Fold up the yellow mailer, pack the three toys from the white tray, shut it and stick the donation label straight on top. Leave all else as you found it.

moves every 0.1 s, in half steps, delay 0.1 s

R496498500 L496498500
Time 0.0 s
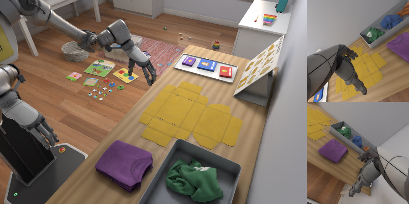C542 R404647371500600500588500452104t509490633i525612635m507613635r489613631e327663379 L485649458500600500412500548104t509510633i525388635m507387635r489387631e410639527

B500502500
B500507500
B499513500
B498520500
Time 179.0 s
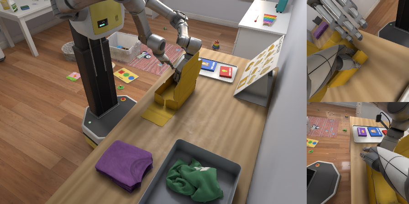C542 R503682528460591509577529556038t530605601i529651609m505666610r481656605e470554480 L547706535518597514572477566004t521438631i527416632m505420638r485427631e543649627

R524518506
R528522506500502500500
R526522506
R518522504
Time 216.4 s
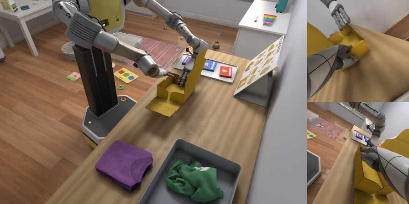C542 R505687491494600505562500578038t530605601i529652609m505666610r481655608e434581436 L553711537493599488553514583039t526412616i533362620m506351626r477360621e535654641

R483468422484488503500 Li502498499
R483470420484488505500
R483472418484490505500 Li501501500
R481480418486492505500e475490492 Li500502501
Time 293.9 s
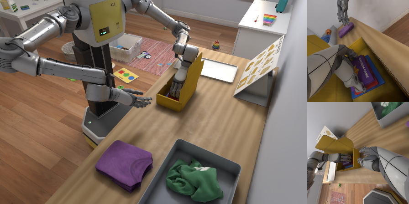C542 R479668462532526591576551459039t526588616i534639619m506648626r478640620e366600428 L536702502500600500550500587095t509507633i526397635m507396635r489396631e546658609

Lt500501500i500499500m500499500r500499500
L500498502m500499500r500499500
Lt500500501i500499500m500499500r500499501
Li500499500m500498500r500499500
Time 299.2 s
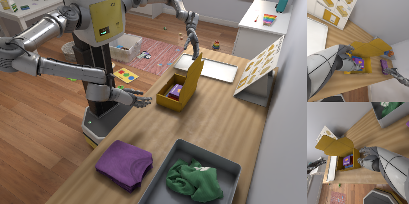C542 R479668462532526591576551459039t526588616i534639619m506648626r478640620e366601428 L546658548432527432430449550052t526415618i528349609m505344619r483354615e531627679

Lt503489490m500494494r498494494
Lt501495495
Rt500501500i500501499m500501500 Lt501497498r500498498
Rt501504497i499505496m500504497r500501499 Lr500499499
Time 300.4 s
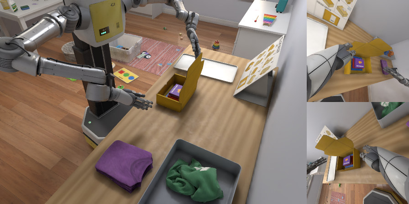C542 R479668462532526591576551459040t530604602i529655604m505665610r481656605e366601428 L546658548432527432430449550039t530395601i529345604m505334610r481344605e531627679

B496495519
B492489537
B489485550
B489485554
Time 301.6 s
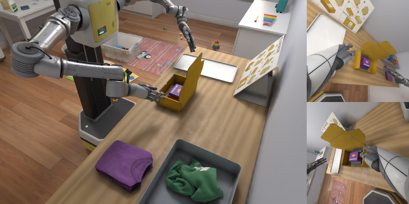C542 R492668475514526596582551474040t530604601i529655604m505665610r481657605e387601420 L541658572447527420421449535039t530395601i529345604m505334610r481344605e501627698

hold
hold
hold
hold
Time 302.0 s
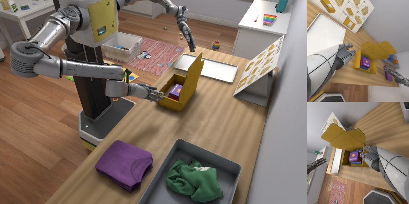C542 R492668475514526596582551474040t530604601i529655604m505665610r481657605e387601420 L541658571447527420421449535039t530395601i529345604m505334610r481344605e501627698

R520474476500514500500 L518500459500504500500
R543454450498528500500 L539502417500510500500
R563454441498530500500 L552502394500512500500
R572466452500524500500 L555504398500510498500
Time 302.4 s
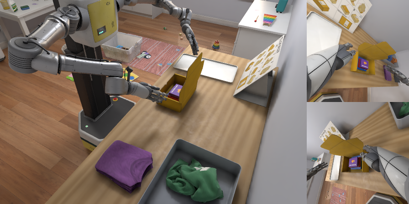C542 R498663468526527593578550464040t530604601i529655604m505665610r481657605e387597420 L546658561442526423424449539039t530395601i529345604m505334610r481344605e508633690

R581478467500516500500 L560502407500504498500
R584490483498510500500 L560500417
R567496510498506500500 L532500429
R545500534 L499500442
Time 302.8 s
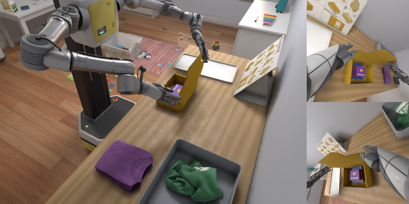C542 R517659462535527590574551456040t530604601i529655604m505665610r481657605e401593421 L559659540439526425425449542039t530395601i529345604m505334610r481343605e524644666

R518498546 L471498461
R500498548 L460496480500500498500
R479498538500496500500 L458498498
R467500529500494500500 L461500511
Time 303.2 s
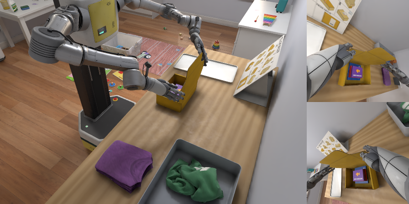C542 R519659470535527590574551456040t530604601i529655604m505666610r481657605e408587422 L553659534440527425425449542039t530395601i529345604m505334610r481344605e525646663

R462502523 L461502513
R466502525 L463504511
R478502520m499499501 L477502506m500501501
hold
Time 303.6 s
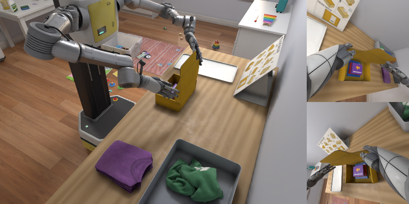C542 R512660475534527590575550457041t530604601i529655604m505667608r481657605e406584423 L546660536440528425424450542040t530395601i529345604m505333609r481344605e522647667

Rm499498502
Lm500502502
Rm499498503
Rm499498503 L496498502
L494498501
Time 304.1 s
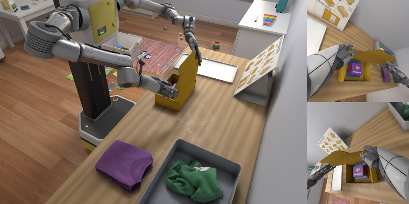C542 R512660475533527590575550457040t530604601i529655604m505666609r481657605e406583423 L546660536440527425424450542040t530395601i529345604m505334610r481344605e521647667

hold
hold
hold
R492500525 L476500496
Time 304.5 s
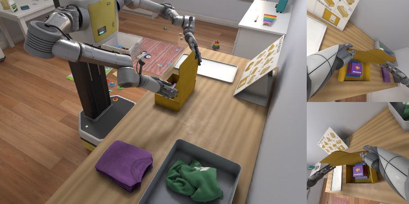C542 R512660475533527590575550457040t530604601i529655604m505666610r481657605e406583423 L546660536440527425424450542040t530395601i529345604m505334609r481344605e521647668

R486502545 L457500490
R483502557 L455502490m500503503
R485502559e533488509 L461502490m501504505
R492502543m501494507r503498502e518508502 L465504489m501504505r503502503
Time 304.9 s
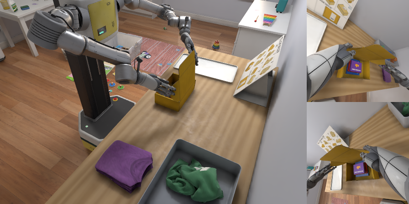C542 R508661483535528589574550455041t530604601i529656604m504668607r478657605e413574427 L539661536442529424423450540041t530395601i529345604m504332606r478342604e519650668

Rr504499501 L469504489i500500501m501504505r504502503
Ri499498502m501494507 L477502490m501504505
Rm500494507r504501499 Li499502502m500504506r504501501
Ri499498502 Lm500505506
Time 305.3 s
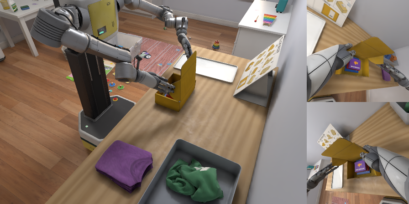C542 R508661485535528590574551456041t530604601i530656603m505667608r480654607e414574427 L535661534442528424423450540041t530395601i530343603m505332607r479345607e518652667

Ri499498502m500494507 Li499502502m500506507r504500499
Ri499498503m500494507r504502498 Lm500506507r504498498
Rr504503497 Li499502502r504497497
Li499502503r504496496
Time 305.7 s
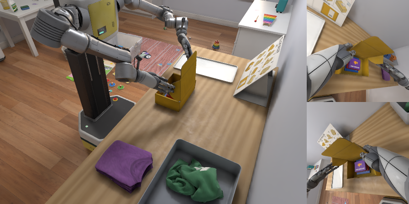C542 R508661485534528590574551456040t530604601i530655604m505667609r481653609e414574427 L535661534441528424424449540041t530395601i529344604m505333609r480346608e518652667

Ri498498502r504504496 Lm499504505
R501498516i498499501m499494506r504505495 L489500493m499504504r504496495
R501498536r504505494 L472500479i499501501m499505505
R505498553i498498503r504506493 L461500468r504496495
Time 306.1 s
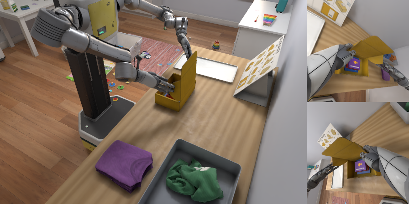C542 R508661486535528590574551456040t530604601i528655604m504665611r482656606e415574427 L534661534441528424424449540040t530395601i529344604m505333609r481344606e518653667

R512498549m500496505r498500500 L465500465m500505505r500499499
R513498535i501498502m501497504r497498502 L476498472498504502500i500502502r498501502
R508498521i501498502m501498502r497497503 L485498483r497502502
R496498498m501502497 L500498504i501504504
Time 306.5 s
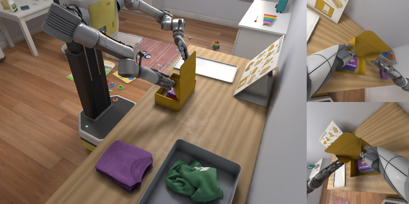C542 R510661494534528590574551456038t530604601i527656603m504661616r482657604e423571430 L529661528441527424424449541038t530395601i528343603m504338614r483342604e519658661

R483498464i502497503m500504495 L523498532i501504504m501499499
R478496436m500505495 L546496552m501497497
R487494421i501497502 L562494550i500501501m501496496
R499494418i501500500 L571492540i500498499m500497496
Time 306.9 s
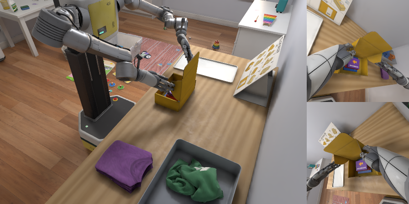C542 R508661486533527590575551457039t530604601i529653606m504665611r481656605e415574427 L535661535440527425425449542037t530395601i529348607m505337613r481344605e519653666

R503494418i500502498 L573494537i500498498m500498498
R500496432 L559494531
R497496462 L530494519
R497496490 Li500499499
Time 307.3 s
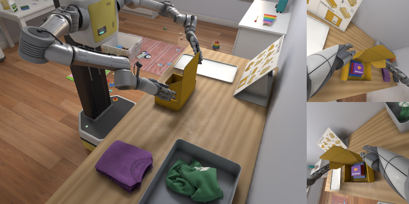C542 R508660470533527590575551458040t530604601i529655605m504666610r481656605e400587422 L549660541439526425425449543039t530395601i529346605m505334610r481344605e520645671

hold
L498500502
hold
hold
L500500500
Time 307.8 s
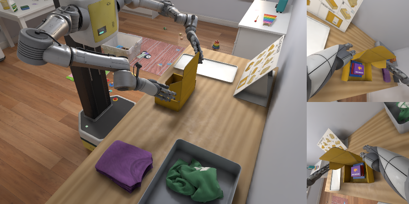C542 R508660470533527590575551457040t530604601i529655605m504666610r481656605e398588421 L549660542439527425425449542040t530395601i529345604m505334610r481344605e521644671

hold
hold
hold
R508512477479476490500e497552494 L489486491510502473500
R516526451460452480500e503596490 L478472480519504447500
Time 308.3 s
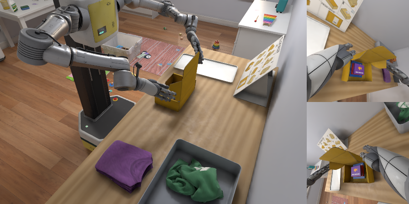C542 R508660470533527590575551457040t530604601i529655605m504666610r481656605e398588421 L549660542439527425425449542040t530395601i529345604m505334610r481344605e521644671

R516534435452442476500e517598493 L472464471524504438500
R516534435452440474500e538574501 L470464471524504438500
R515534441450440474500 L470468473522504438500
R517530445450440475500 L471472469522506438500
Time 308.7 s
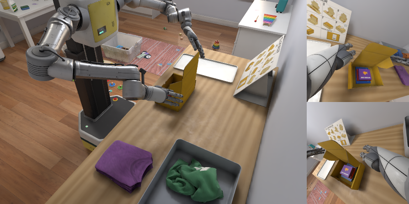C542 R511668458505552585594526478040t530604601i529655605m504666610r481656605e401605420 L546656537456560434411476538040t530395601i529345604m505334610r481344605e525641666

R515532445450440475500 L470478457524506438500
R515532445450440475500 L469486445524504438500
R513534447450442475500e557520515 L468498429524504438500
R511534449448440475500e555512515 L467506415524506438500
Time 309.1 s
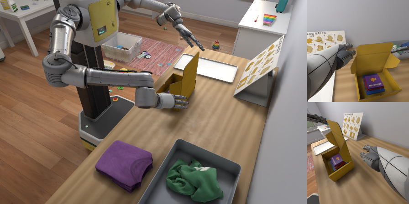C542 R514677443484582555598505520040t530604601i529655605m504666610r481656605e415615423 L541652527492585448410516541040t530395601i529345604m505334610r481344605e534644644

R511534449448440473500e549512514 L466512407524506436500
R511536449450440475500e541514516 L466518405522504438500
R512538457452442478500e539518515 L469524419519504447500
R517544469458446480500e539520517 L471532439516504459500
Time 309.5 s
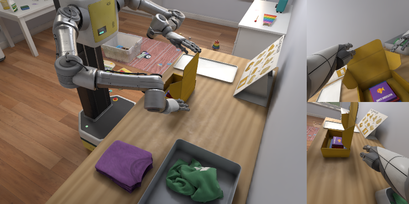C542 R516685432485597520584502554040t530604601i529655605m504666610r481656605e421616425 L537655511526589462423543547040t530395601i529345604m505334610r481344605e537646621

R526554496469454483500e548530522 L474536474508502477500
R538564523481462490500e563540534 L474538504
R548566552490472495500e575544541 L466532523
R552556571496480498500 L457526530r500500501
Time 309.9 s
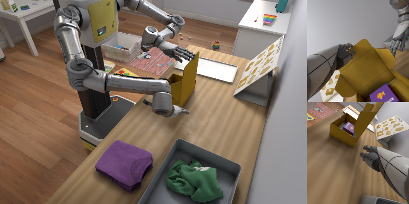C542 R523699429494600494559509580040t530604601i529655605m504666610r481656605e434624432 L531662504543584467433554552041t530395601i529345604m505332608r481341602e534650610

R551542587500486500500 L451530532m499502503r499501502
R548528593500490500500 L451534530m499505506
R542518588498494500500 L455540528m499507509r499506508e483530509
R535512575498496498500 L460544527m500510511r500509512e485526511
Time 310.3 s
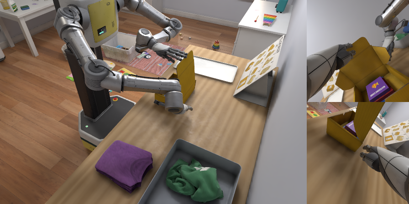C542 R534707447495600493551509586040t530604601i529655605m504666610r481656605e444630439 L521667510544583466435556551043t530395601i529345604m505327601r481337596e530657611

R523506558 L468542521m500510512r500511514
R514504541 L481536514m500510512r499510513
R506502521 L493528505m499511513r499512515
Lm499512514r499513516
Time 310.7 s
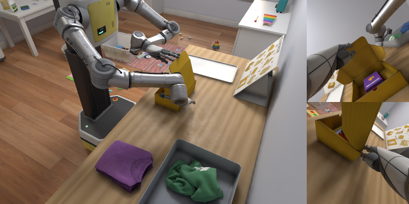C542 R538709458496600492550509586040t530604601i529655605m504666610r481656605e448631442 L514671513547581465436558550043t530395601i529345604m505327600r481336595e528661612

Lm499512515r499514516
Lm499512515r499514516
Lr499514514
R498496504500498500500 Lm500509509r499511511
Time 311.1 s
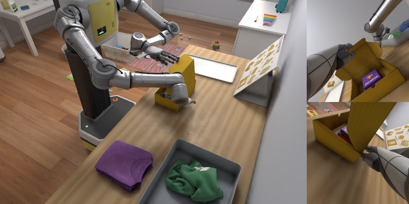C542 R539709458496600492550509586040t530604601i529655605m504666610r481656605e447631442 L515673513545583466435556551038t530395601i529345605m505337613r481346607e528661612

Lm500506506r499508508
R498498502500500500500 Lm500505505r499505505
Lr499502502
Lm500501501
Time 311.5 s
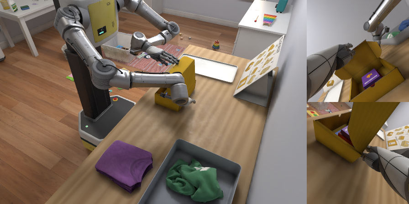C542 R538709458496600492549509586040t530604601i529655605m504666610r481656605e447631442 L515673513544584467434555552035t530395601i529345605m505343619r481351613e528661612

L493506507m499500500r499500500
L478518518505500508500m499499499r500499499
L468532523m499498498r500498498
L472546522503500506500m499499498r499498498e485522515
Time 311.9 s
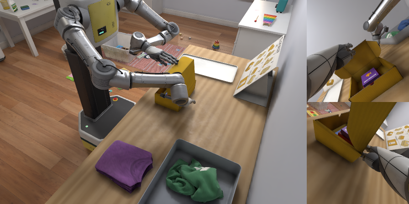C542 R538709458496600492550509586040t530604601i529655605m504666610r481656605e447631442 L512675515542585468433552553037t530395601i529345605m505340616r481349611e526664613

L487552511m499499499r499500500e488516517
R500498502 L514546495m499498498r499499499e497504516
L534534483m500498498r499499499e505494510
Re508496505 L548518476m500499499r500499499e514482505
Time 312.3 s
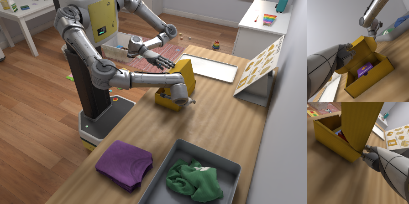C542 R538709458496600492550509586040t530604601i529655605m504666610r481656605e447631442 L510684516541585468433552553039t530395601i529345605m504335611r481346608e524666615

L550506474m500500499r500499499e516478501
L548504474m500501501e514478499
L542504478m499502502
L531506485m499503503
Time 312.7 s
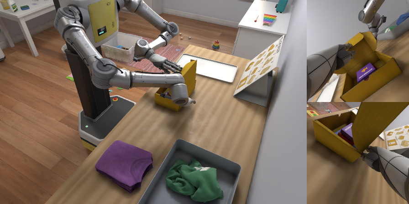C542 R539709458496600492550509586040t530604601i529655605m504666610r481656605e447630442 L521686510541586469433551553041t530395601i529345605m505331606r481343605e527661616

L519504492m499504504
L508502497m499504504
L491498507m499506507
L460492525m499505506e492510499
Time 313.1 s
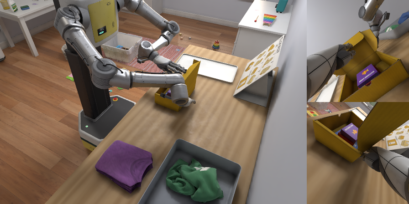C542 R539709458496600493550509586040t530604601i529655605m504666610r481656605e448630442 L524687508541586469433551553040t530395601i529345605m505333607r481344606e528661616

R491492487 L439478537e490514497
R472478451500504500500 L439458537m498503504r500500499e493508489
R455468420500508500500 L458440526502498504500m498503504e502496482
R446462407502510500500 L485426511499498506500e512480481
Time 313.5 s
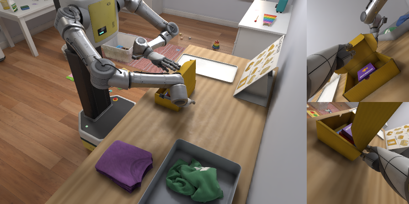C542 R536707454496600492550509586040t530604601i529655605m504666610r481656605e445629439 L515682514540586468432551553039t530395601i529345605m505335610r481344606e526663616

R447458419506514503500 L515426507495496514500e518474502
R452448448514526505500 L540440522483492531500m501499499e514482549
R458434480523540510500 L555454541472488546500m501497497e506492593
R459422512535554513500 L560460549465486553500e496496612
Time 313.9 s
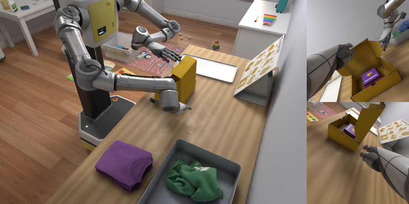C542 R526698437494600498560505580040t530604601i529655605m504666610r481656605e433624431 L516669516531589465425545548038t530395601i529345605m504337613r481344605e529659618

R459416531543562516500 L562462550463484555500e490494614
R459418536547564516500 L560466547465484555500e486490609
R460426539547564516500 L558470545465486553500
R466436543547564516500 L552472543465486553500
